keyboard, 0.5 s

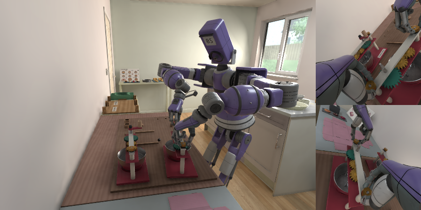R 104 364 904, 0 100 -1, -53 -1 -85, 17, tips 16 30 124, 24 60 125, 6 63 125, -10 43 56. L 112 365 672, 0 100 0, 94 0 -34, 17, tips 17 -31 123, 24 -66 126, 5 -61 124, -10 -43 56. Base. Camera 542, 0 28 96, 100 0 0

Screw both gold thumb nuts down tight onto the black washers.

R> d1 f1 e34 l1 x14 thumb -1 -7 4 index 1 4 1 middle 0 2 1 L> d1 f1 s1 e34 x17 thumb -4 7 4 index 1 -3 1 middle 1 -3 1
